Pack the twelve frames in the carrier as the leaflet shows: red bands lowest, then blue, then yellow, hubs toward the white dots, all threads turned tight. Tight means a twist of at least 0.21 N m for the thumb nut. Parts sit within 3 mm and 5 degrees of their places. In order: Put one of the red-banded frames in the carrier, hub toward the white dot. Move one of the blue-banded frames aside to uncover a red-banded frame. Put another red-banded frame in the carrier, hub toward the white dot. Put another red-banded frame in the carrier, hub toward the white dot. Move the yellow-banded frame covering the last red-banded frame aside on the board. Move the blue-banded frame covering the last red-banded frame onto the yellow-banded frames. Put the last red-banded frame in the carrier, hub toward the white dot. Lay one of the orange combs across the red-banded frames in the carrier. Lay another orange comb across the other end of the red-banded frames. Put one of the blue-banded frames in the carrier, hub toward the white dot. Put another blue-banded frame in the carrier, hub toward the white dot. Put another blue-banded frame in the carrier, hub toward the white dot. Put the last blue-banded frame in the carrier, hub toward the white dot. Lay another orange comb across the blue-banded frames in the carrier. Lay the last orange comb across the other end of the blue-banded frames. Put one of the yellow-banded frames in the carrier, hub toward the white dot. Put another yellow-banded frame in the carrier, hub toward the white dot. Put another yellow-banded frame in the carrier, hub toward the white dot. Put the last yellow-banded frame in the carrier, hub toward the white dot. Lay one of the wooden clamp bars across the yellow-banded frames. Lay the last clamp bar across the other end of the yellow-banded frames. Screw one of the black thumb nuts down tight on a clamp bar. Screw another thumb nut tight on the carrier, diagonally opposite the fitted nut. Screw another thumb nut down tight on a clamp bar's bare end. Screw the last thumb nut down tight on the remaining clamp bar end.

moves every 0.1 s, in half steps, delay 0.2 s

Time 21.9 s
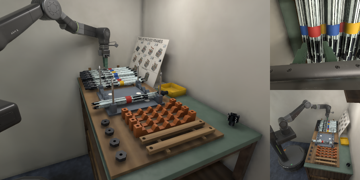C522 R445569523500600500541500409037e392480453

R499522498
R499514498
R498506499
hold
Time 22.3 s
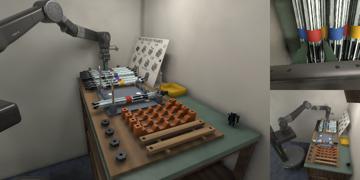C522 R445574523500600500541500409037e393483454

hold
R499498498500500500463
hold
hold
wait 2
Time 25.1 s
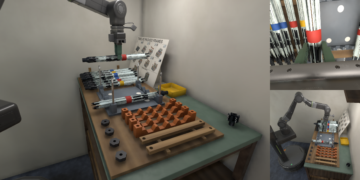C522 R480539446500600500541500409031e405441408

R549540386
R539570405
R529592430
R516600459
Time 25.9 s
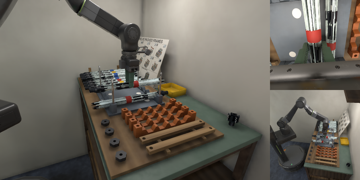C522 R493568417500600500541500409031e422452400

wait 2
R498496499
R498498499
R498508499
R498518499
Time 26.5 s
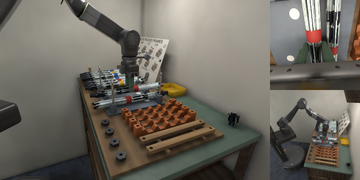C522 R493570417500600500541500409031e423453400

R498524501
R498524501
R498518499
R498510499
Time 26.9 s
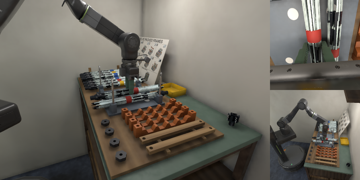C522 R493574417500600500541500409031e425456401

hold
hold
hold
R498498499500500500510
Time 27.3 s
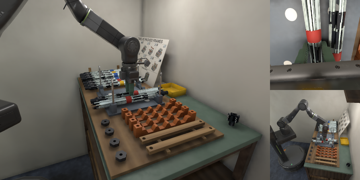C522 R493577417500600500541500409031e425456401

R498498499500500500506
hold
hold
hold
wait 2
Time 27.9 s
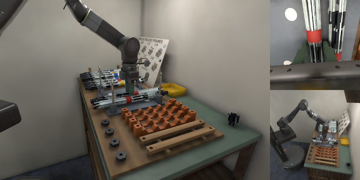C522 R493577417500600500541500409037e425456401

hold
R498482499
R498462499
R498440501
R499430502500496500500
R494446510500482500500
R487472522500464500500
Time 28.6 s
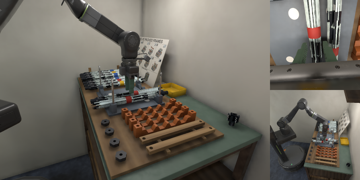C522 R493568417500600500542500409037e421451400

R480488540500438500500
R473494555500414500500
R467498564500400500500
R466498569500392500500
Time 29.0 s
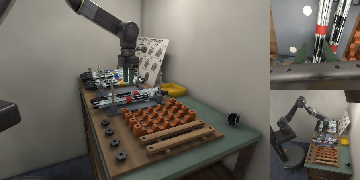C522 R490562423500600500571500430037e417449403

R466498569502390499500
R466498569502390499500
R466498569500390500500
R466498569500390500500
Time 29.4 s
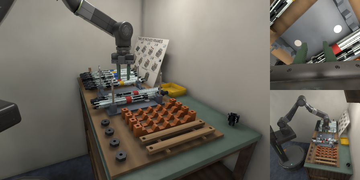C522 R483562439500600500600500503037e413449410

R466500569500390500500
R466498569502390499500
R464498569502390499500
R466498567500390500500
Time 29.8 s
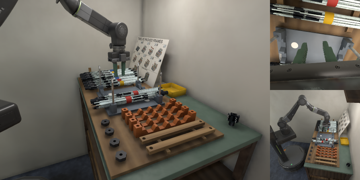C522 R476562454500600500564500577037e409451418

R467498564500396500500
R470500560502406499500
R478514543502428499500
R485530529500452500500
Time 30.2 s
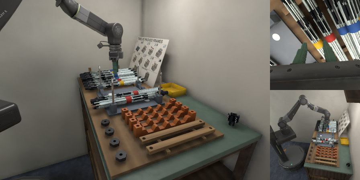C522 R470562469500600500489500599037e405454425

R491534515500474500500
R495530505
R498518499
hold
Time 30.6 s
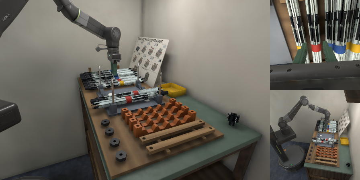C522 R467568475500600500459500591037e405458429

hold
hold
R498508499
R499520496
R499530498
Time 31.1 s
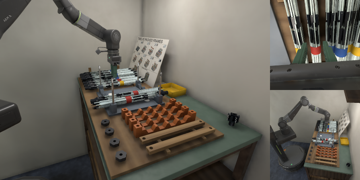C522 R467570474500600500459500591037e406459429

R498534499
R498532499
R498524501
R498514501
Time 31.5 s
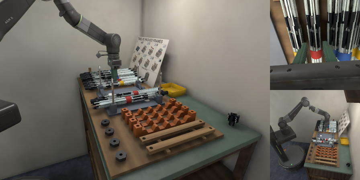C522 R467577474500600500459500591037e407462431

R498506499
hold
hold
R498498499502500499463
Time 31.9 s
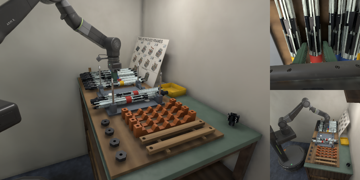C522 R467580474500600500459500591037e408464432

hold
R498498499500500500500
hold
hold
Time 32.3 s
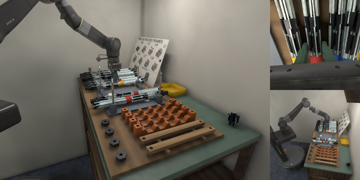C522 R467580474500600500459500591031e408463432

hold
R499482498
R499460498
R498430501
R498404501
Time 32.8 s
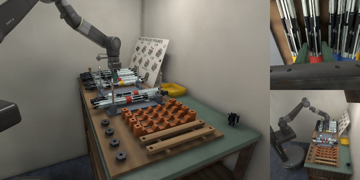C522 R467577474500600500459500591031e407461431

R499388496500506500500
R501386489500516500500
R505388480500536500500
R511392470500556500500
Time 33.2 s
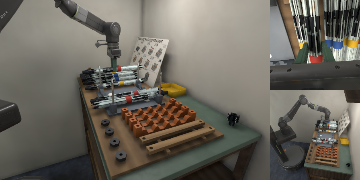C522 R467554473500600501464499593031e402451424

R517414461498574501500
R519442456498584501500
R521472453500590500500
R520490451500592500500
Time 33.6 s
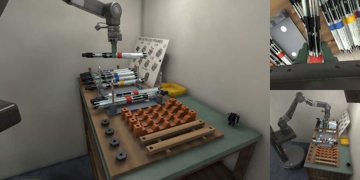C522 R471536466500600500516500599031e400443416

R518498452500592500500
R520498451500590500500
R520496451500590500500
R518498452500590500500
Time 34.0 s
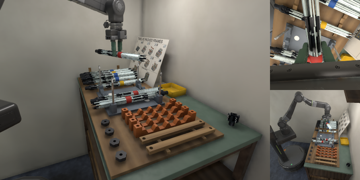C522 R476535455500600500576500565031e402441411

R518498452498590501500
R520498451498592501500
R520498451499592498500
R519498454499590498500
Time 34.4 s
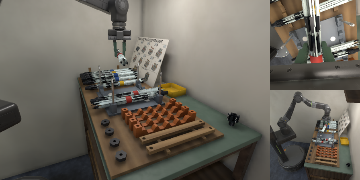C522 R481535445500600500600500501031e404440407

R518504452500590500500
R519516454500590500500
R519540456500586500500
R517564461500576500500
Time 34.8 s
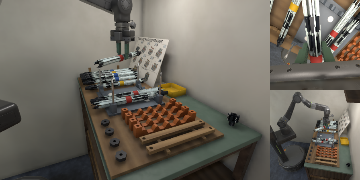C522 R486537434500600500578500437031e407440402

R511588470500556500500
R506598482499534498500
R499596490499516498500
R499584496
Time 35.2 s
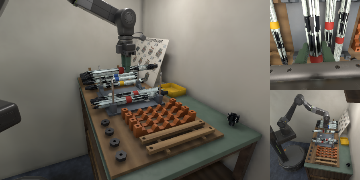C522 R489555428500600500543500410031e415446403

R498560499
R498536499
R496514499
hold
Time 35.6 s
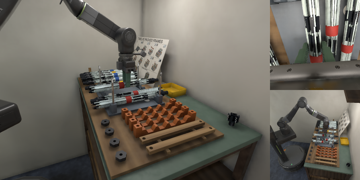C522 R489570427500600500542499409031e419453406

hold
hold
R498508501500502500500
R498520501
R498526501
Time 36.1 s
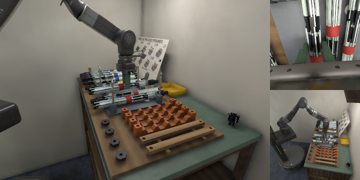C522 R489571428500600500541499409031e420453406

R498526499
R498518499
R499508498
hold
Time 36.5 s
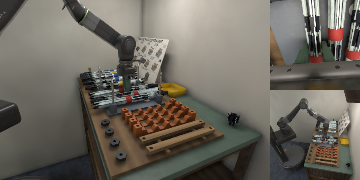C522 R489577428500600500541499409031e422456407

hold
hold
R498498499501500502510
R498498499501500502506
hold
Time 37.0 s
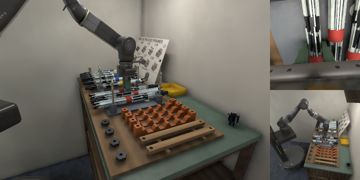C522 R489577428500600500541500409031e422457407

hold
hold
hold
hold
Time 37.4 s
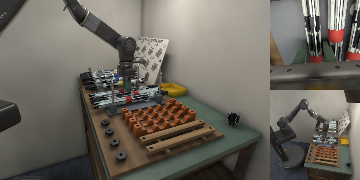C522 R489577428499600500541500409037e422457407

hold
R498482501
R498462501
R496432501
R495414503
R488420518
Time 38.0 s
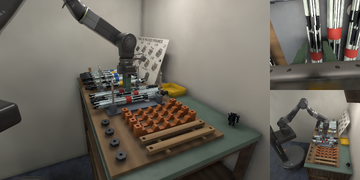C522 R489569428499600500541500409037e420453406

R479442539
R466470569
R454488593
R446498609
